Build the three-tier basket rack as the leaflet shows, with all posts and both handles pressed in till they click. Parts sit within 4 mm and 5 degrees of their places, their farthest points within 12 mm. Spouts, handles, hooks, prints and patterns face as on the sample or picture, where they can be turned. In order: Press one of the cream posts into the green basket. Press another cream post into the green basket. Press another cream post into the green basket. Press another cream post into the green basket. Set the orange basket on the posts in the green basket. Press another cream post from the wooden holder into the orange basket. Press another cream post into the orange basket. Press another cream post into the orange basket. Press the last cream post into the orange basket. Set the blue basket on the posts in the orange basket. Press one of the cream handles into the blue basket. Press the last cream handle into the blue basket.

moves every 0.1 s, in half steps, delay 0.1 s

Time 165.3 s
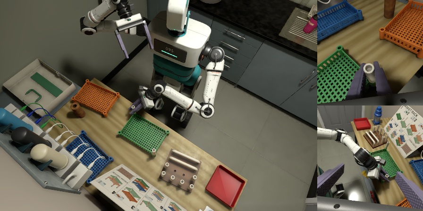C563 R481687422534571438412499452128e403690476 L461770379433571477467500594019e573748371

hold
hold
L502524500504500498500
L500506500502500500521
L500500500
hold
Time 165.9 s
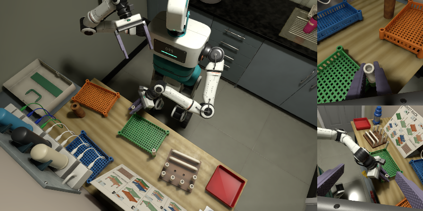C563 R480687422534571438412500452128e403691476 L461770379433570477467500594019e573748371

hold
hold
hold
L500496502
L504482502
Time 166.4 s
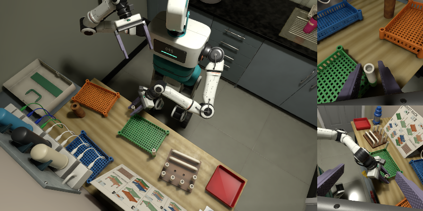C563 R480687421534571438412500452128e403690476 L461770379433571477467500594040e573748371

L508464504
L514446504
L516434502
L514442488500496500500
L514454472500492498500
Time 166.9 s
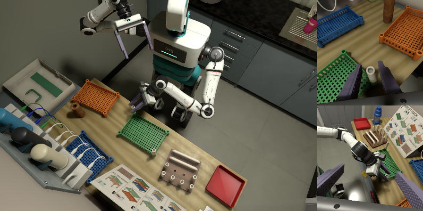C563 R480687422534571438412500452128e403690476 L464759380433571477467500594040e571744369

L524470452502486498500
L540484438502480498500
L554492424502480498500
L560494416500482498500
L564498416500486498500
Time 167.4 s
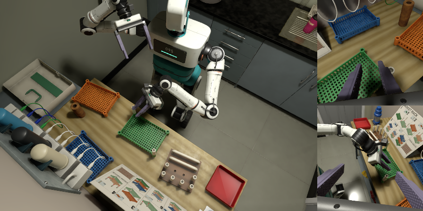C563 R480687422534571438412500452128e403690476 L473751366438572469454499589040e577739365

L566498418500490500500
L566500416500490500500
L566502416502490498500
L566500418502488498500
L568502418500488498500
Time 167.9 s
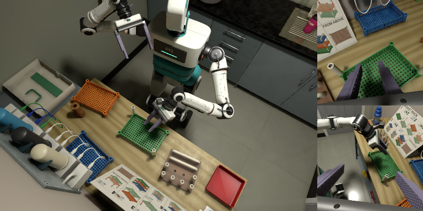C563 R480687422534571438412500452128e403690476 L491751343442573463445499583040e597736365

L570504418500488498500
L570504420500486500500
L570506422500484498500
L572510422500482498500
L576512424502480498500
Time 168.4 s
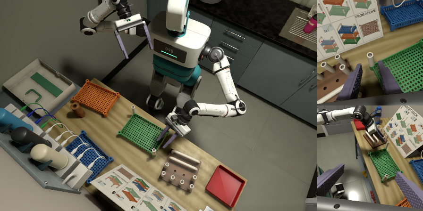C563 R480687422534571438412500452128e403690476 L511752320448574457435499576040e612732367

L578516426502478498500
L580518428500476498500
L580520428500476498500
L580522430502474498500
L578524432502474496500
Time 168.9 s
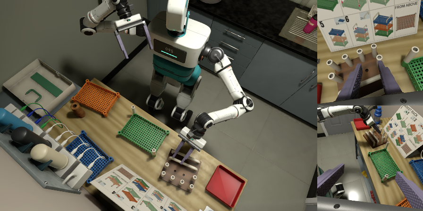C563 R480687422534571438412500452128e403690476 L533756300459575448420499561040e621730371

L574522436500478496500
L568520444500480498500
L552516458
L534512472500494498500
L516504486
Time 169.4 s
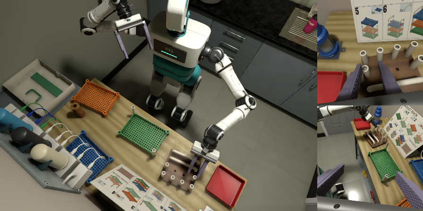C563 R480687421534571438412500452128e403690476 L551762284471577443411500545040e624729372

L504500496
L500500500
hold
L498504500
L496516496
L496532492500500502500
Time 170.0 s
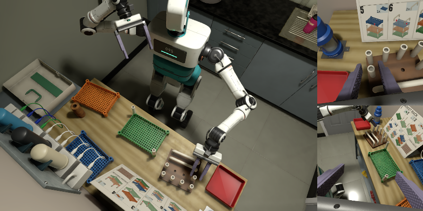C563 R480687422534571438412500452128e403690476 L554763282472577442410500544040e624729372

L494546488
L492552484
L490552486
L492544488
L496532490
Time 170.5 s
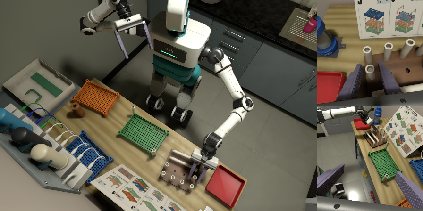C563 R480687421534571438412500452128e403690476 L552775279472577443410499544040e621733373

L498520494
hold
L500502500
L500500500500500500460
hold
hold
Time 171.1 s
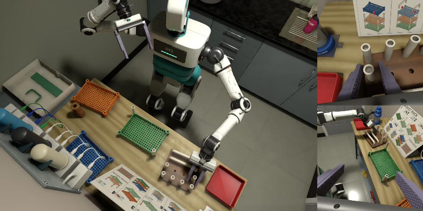C563 R480687422534571438412500452128e403690476 L551780277472577442410499544040e619735372

hold
hold
hold
L500498500
L502484500
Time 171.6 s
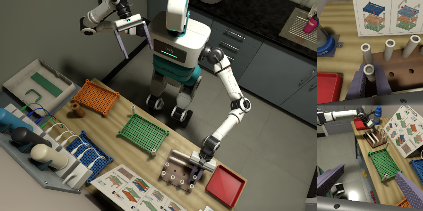C563 R480687421534571438412500452128e403690476 L551780277472577442410499544019e619735372

L500468502
L492458510
L482454520
L472446536
L462442550500502500500
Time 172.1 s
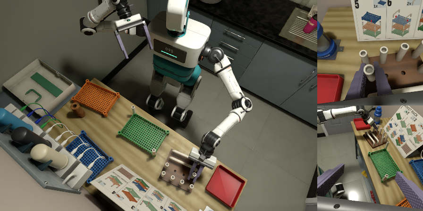C563 R480687421534571438412500452128e403690476 L548770281472577442410500544019e620733372

L456448564500504500500
L454460574500506500500
L456476582502506500500e504492500
L458490588502506500500
L458496592502506500500
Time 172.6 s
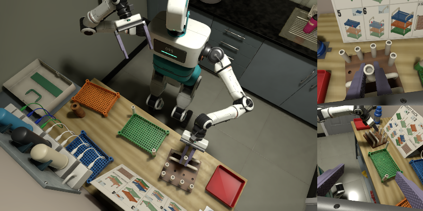C563 R480687421534571438412500452128e403690476 L536758300469576443412500547019e621730371

L458496592502506500500
L454500588502508500500
L450504586500508500500
L448508586500506500500
L450512582500504500500
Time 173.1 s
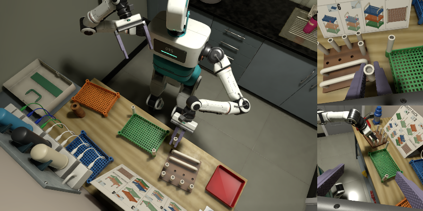C563 R480687421534571438412500452128e403690476 L524758325466576445415500552019e617734371

L458514568502504500500
L466514554502504500500
L478516536
L488518518
L496512506
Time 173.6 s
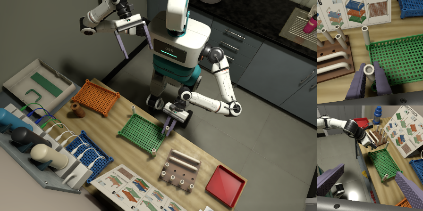C563 R480687422534571438412500452128e403690476 L514762340464577446416500555019e608739369

hold
L500500500
hold
L502500502
L508506512
L514514520498500498500
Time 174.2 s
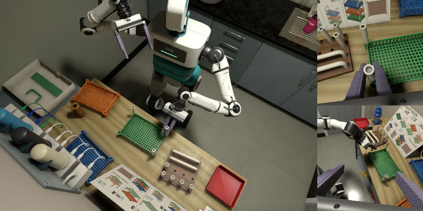C563 R480687421534571438412500452128e403690476 L514763341464577447416499555019e607740370

L514518518
L508520512
L502524506
L500524500
L500518498
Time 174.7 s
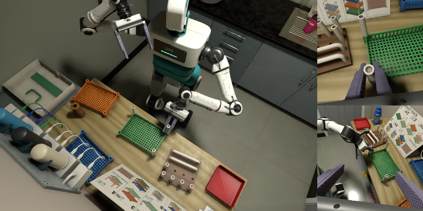C563 R480687421534571438412500452128e403690476 L516769345465576446416501555019e610742372

L500514500
hold
hold
hold
L500518500504500498500
L500528500
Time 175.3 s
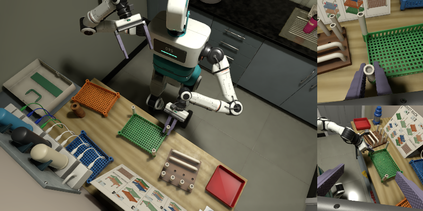C563 R480687422534571438412500452128e403690476 L516771344465576446416500555019e611743373

L500536500
L502540500504500496500
L502542500
hold
hold
L500522500502500496500
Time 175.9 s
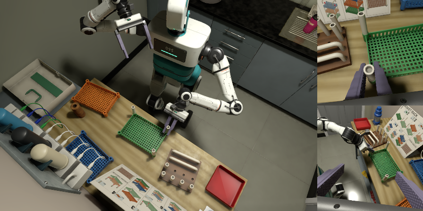C563 R480687422534570438412500452128e403690476 L516771344464576446416500555019e611743373

L500504500502500498521
L500500500
L500500500500500498500
hold
hold
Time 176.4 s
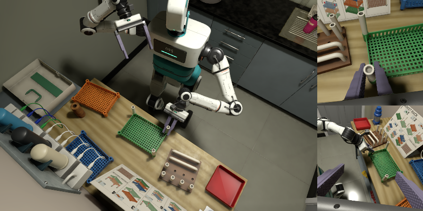C563 R480687422534571438412500452128e403690476 L516771344465576446416500555032e611743373

hold
L500496500
L502482504
L504466508
L506452512
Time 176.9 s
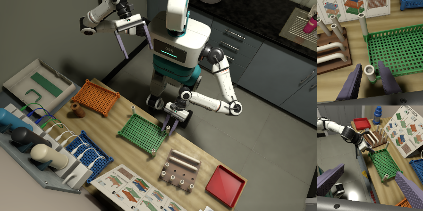C563 R480687421534571438412500452128e403690476 L517768345465577446416500555040e610743372

L508446510
L506452494
L502462472
L498478442498496502500
L496492418496494502500
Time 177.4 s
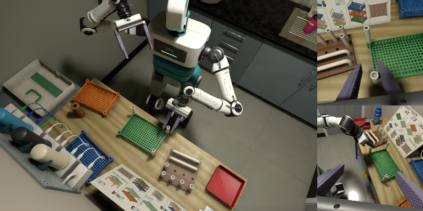C563 R480687422534571438412500452128e403690476 L518756342465577446416500554040e608738369

L498502404496494502500
L500512400494492504500
L500518400494492504500
L498520402494494502500
L496518408494492502500
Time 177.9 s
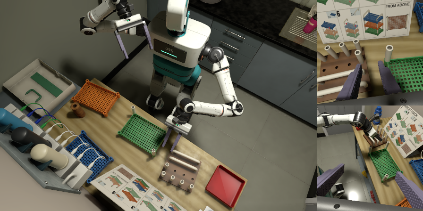C563 R480687422534571438412500452128e403690476 L518758315467574441413500549040e608736368

L496516418494492502500
L498512438494494502500
L500510458496496502500
L500506480498498502500
hold
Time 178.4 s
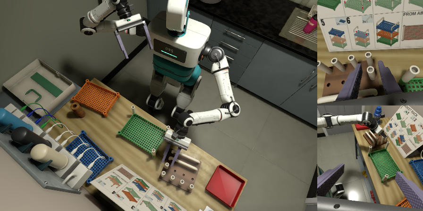C563 R480687421534571438412500452128e403690476 L517762298470571437410500544040e604737367

L502500500
hold
L500504500
L498516496
L496532492
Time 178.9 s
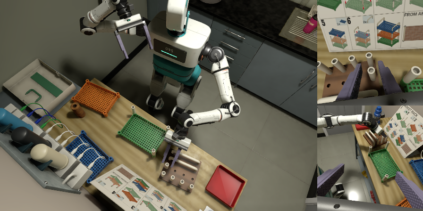C563 R480687422534571438412500452128e403690476 L517762298469571436410500544040e604737367

L494546488
L494554486
L494554486
L492546486
L496532490
